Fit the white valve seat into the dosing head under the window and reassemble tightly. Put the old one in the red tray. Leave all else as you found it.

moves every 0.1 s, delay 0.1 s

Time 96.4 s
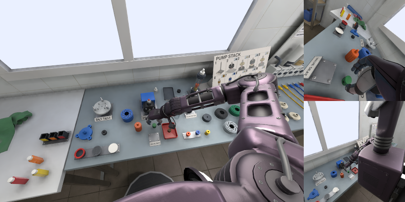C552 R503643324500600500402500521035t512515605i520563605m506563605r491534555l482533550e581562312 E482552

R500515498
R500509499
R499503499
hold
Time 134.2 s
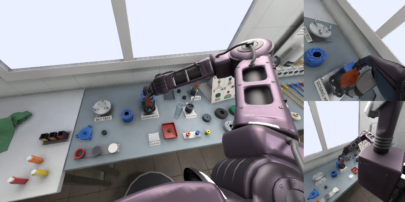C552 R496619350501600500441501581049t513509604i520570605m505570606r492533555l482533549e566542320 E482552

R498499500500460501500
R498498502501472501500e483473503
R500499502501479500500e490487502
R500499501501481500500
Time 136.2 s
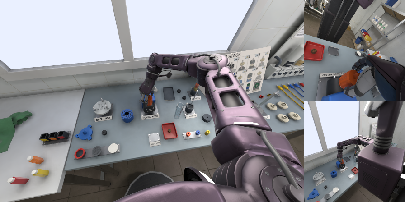C552 R496619350500600500447500415049t513509604i520570605m505570606r492534555l482533549e548555325 E482552

hold
R500500500t500505500i500495500m501494500
hold
R499499499500501500500t500505500i500495500m500494500
Rt500504500i500495500m500494500
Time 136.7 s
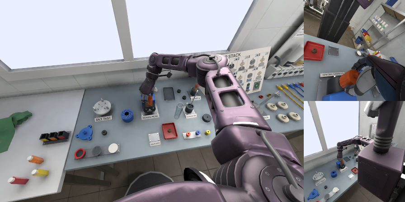C552 R496619350500600500447500415040t513513605i520566606m506565606r492534555l482533549e548555325 E482552

R499499499500501500500t500504500i500495500m500494500
R499500499500503500500t500499500i500494500m500499499
R500500499500511499500t500503500i500498500m500497499
R500500499500521500500t500511498i499496499m500494498r500500498l501500499e518495498
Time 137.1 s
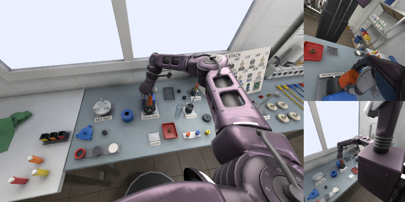C552 R496619350500600500443500418036t513513605i520562606m506562606r492534555l482533549e548555325 E482552

R500500500501535500500t501518496i499493498m499491497l501500498
R500499500501548500500t502515497m499492498r500500497
R500499499500554500500t502515497i499492498m500491497l500500498e541485488
R500499499500553501500t502517496i499491498m500490497r500500498l500500498
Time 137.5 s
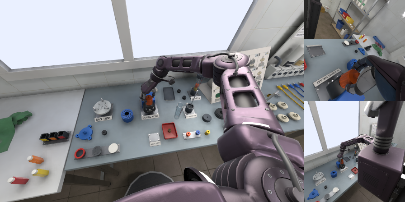C552 R496619351501600500406501467033t512516604i520562605m505561605r492534552l482533547e563551322 E482552

R499499499500545501500r500500498e518474492
R499499499501536500500r500500498l500501498
R499499499501530500500r500500498
R499499499500528500500e479459501
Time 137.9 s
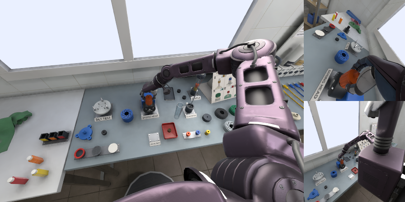C552 R496619351501600500401501516033t513516604i521562605m505561605r492534550l482534545e567542320 E482552

R500499499500522500500r500501498l500501498e482472501
R500499499499516500500e496489499
R499499498499514500500
R499499499500515500500
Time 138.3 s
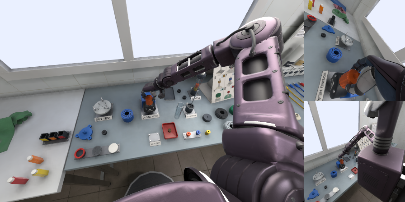C552 R496619350501600499411501545033t512516604i521561605m505561605r492535548l482535543e563532320 E482552

R500499499501515500500r499501499
R500499499501514500500
R499499499500514500500
R499499499500517500500
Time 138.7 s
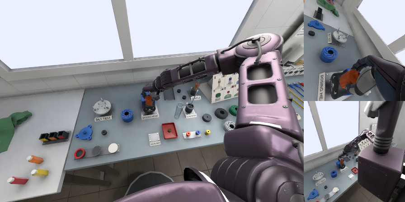C552 R496619350501600500420500560033t512516604i521561605m505561605r491535547l482535543e568538319 E482552

R500499499500531500500
R500499499500546500500
R500499499501554500500e477516510
R499499499501556500500e465506514
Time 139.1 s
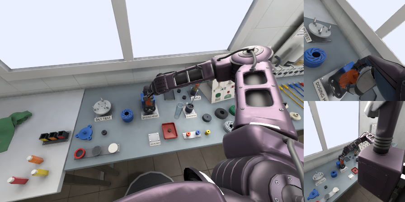C552 R496619351500600500467500594033t513515604i521561605m505561605r491535547l482535543e565547321 E482552

R499499498500555500500
R499500498500555500500t503517496i498491498m500491497r500501499
R500500498500556499500e431460508
R500499499500556498500e427454501
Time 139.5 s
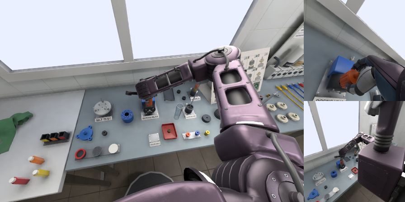C552 R496621350499600500533501594033t513516604i520561605m505561605r491536547l482535543e552548325 E482552

R500498499500557499500e437470495
R500498499500556500500e448483493
R500499499500556500500e454492492
R499498499500551500500e460497492
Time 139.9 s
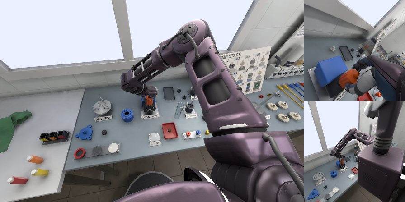C552 R497619350500600500590500543033t513515604i520561605m505561605r491536547l482535543e527534324 E482552

R498498499501532500500
hold
hold
Rt502516497i498492499
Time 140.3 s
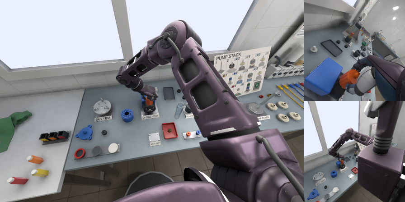C552 R496619350500600501600500506033t513515604i520561605m505561605r491536547l482535543e517533322 E482552

R499499499500499500500t501508499i499496499m500496499
R500499498500497500500t500499500i501500500m500501500
R500499498500489500500t500498500i501502500m500502500
R500499498500479499500t500496500i500504500m500504500e501490498
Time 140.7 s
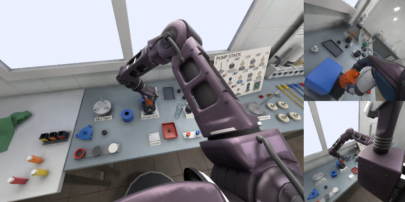C552 R497619350500600500599500513037t513513604i520563605m505563605r491536547l482535543e518532322 E482552

R500499499500464499500t500494500i499507500m500508500r500499502l500499502e509487499
R500499499499453500500r500499503l501498503e524490503
R500499499499446500500t500498500m500504500r500498506l500498504e533492504
R500499499500446500500i500501500e540498505
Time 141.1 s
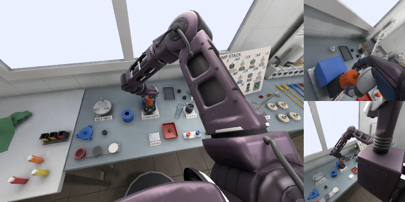C552 R497619350500600500580500560048t513508604i520569605m505570605r491535549l482533545e522529322 E482552

R499500499500445500500r500500503l500500502e550506505
R498500499500445501500r500500502e564518504
R499500499500446501500r500500502l501500501e571528500
R500499500500445501500l501500501e571533494
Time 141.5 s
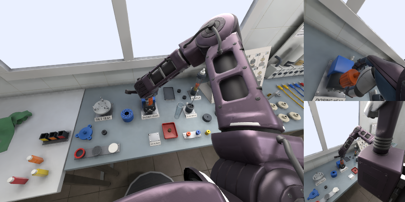C552 R496619350501600499515501599049t513509604i520569605m505570605r491534554l482533548e541530324 E482552

R500499500500445501500l500500501e563532488
R500500501501445500500r500500501l500500502e552525485
R500500500500449500500e534511487
R499500500499451500500
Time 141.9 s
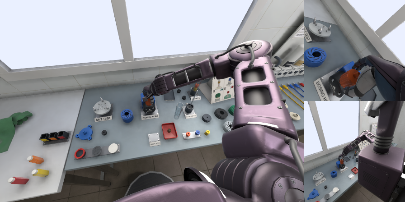C552 R496619350502600500435501576049t513509604i520569605m505570605r491534555l482533550e568543319 E482552

R498499500500460501500
R498498502501471502500
R500499501501479501500e490486502
R500499502501482500500
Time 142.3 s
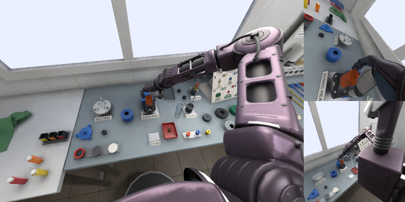C552 R496619351500600500408500539049t513509604i520569605m505570605r491534556l482533550e565534320 E482552

R500500499500481500500
R499500498499479500500
R499500498500470499500
R498500499500460499500e493529503
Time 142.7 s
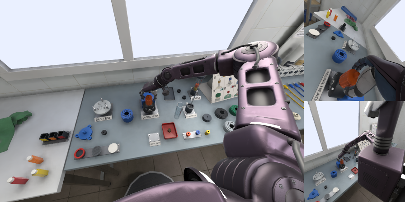C552 R496619351500600500401500515049t513509604i520569605m505570605r491534556l482533550e569543319 E482552

R498499499500451500500
R498499498500446501500
R499500498500445501500e460514512
R499500497500445500500e452505512
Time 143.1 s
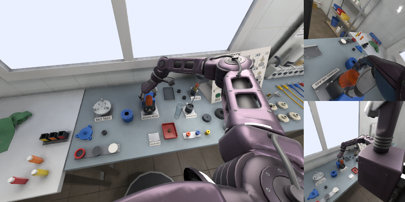C552 R496619351500600500414500449049t513509604i520569605m505570605r491534556l482533550e562554322 E482552

R499499498500457499500e457497509
R499499498500478499500
hold
hold
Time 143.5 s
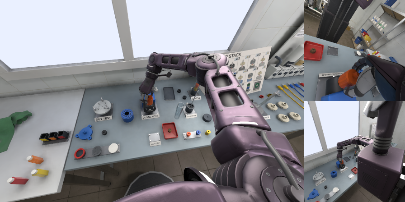C552 R496619350500600499447499415049t513509604i520569605m505570605r491534556l482533550e548554325 E482552

hold
hold
Rt500502500i500499500m500499500
Rt500506500i500495500m500495500
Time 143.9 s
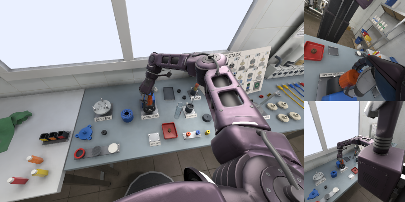C552 R496619350500600500447500415048t513509604i520569605m505570605r491534556l482533550e547554326 E482552

R499499499501500500500
R499499499501501500500t500505500i500495500m500495500
Rt499504500i500495500m500495500
R499499498500501500500t499499500i500495500m500495500
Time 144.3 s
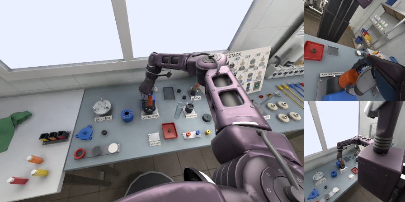C552 R496619350500600500446500416037t513514604i520563605m505563605r491534556l482533550e547554326 E482552

R499499498500502500500i501500500m500495500
R500500499500509500500t500499500i500501500m500495500
R500500499500518500500t501509499i500496499m500497499
R500500499500534500500t502522496i499489498m500491497r500500498l500500498
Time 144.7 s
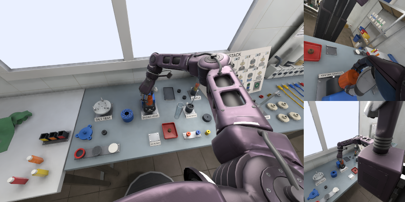C552 R496619350500600500439500421037t513512604i520563605m505560606r491534556l482533550e549554325 E482552

R500499500501547500500t503532490i498483496m500485494l501500498e542488489
R501499500501555500500r500500497
R500499499501555501500t504533488i498483495m499483493l501501498
R500499498500544501500t505534487i498481494m499482492r500500498l501500498e519476492
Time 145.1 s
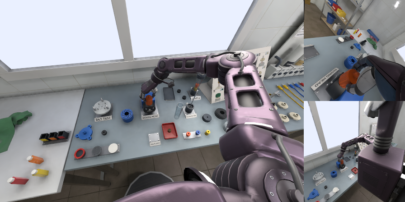C552 R496620351501600501403501474032t512516604i520561605m506560605r492534553l482533548e563551322 E482552

R500499498500530501500r500500498l500500498
R499499499500523500500i497482495r500500498l500500498
R499499498500521500500t506531489i497484495m499484493r500500498l500500498
R500499499501521500500t505524493i498488497m499488495r500500498
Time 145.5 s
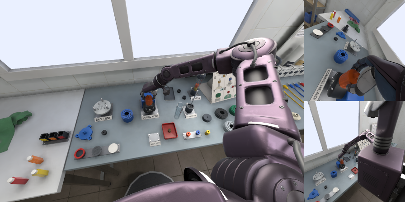C552 R496620351500600500402500518032t511516604i520561605m506560605r492534551l482533546e567541320 E482552

R500499498500519500500t506526493i498487497m499487495r500501498l500501498e483473501
R499499497500516500500t506530490i498484496m500486494r500501498e495488499
R499499497499515500500t505526492i498486496m500487495
R499499498500514500500t505530490i498485496m500485494r500501499l500501499
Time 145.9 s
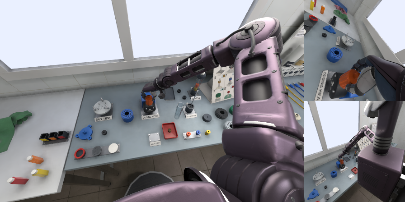C552 R496619350500600500410500544032t512516604i520561605m505560605r492535548l482534543e563532320 E482552

R499499498500514500500t506533488i498483495m500483493
R499499498500515500500t506535487i498482495r500501499
R499499498500515500500
R499499498501514500500
